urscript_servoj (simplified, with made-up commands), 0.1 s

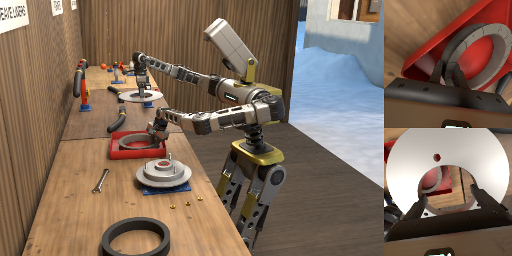R joints 98 81 -74 92 -88 114 28, 376 -480 249, 0 0 -100, -27 -96 0, 104. L joints 75 -23 -91 58 -112 65 -71, 400 -267 39, 16 -35 -92, 40 -83 38, 26. Torso joints 422. Base. Camera 1026 1362 753, -44 -84 -33, -89 46 0
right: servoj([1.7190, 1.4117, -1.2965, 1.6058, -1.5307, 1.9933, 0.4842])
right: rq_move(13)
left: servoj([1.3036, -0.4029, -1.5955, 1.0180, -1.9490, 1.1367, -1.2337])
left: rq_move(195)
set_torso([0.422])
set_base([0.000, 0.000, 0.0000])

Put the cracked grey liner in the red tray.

right: servoj([1.7244, 1.4093, -1.2921, 1.6065, -1.5298, 2.0017, 0.4875])
right: rq_move(0)
left: servoj([1.2977, -0.3895, -1.6010, 1.0394, -1.9626, 1.1177, -1.2208])
left: rq_move(255)
set_base([0.000, 0.000, -0.0001])
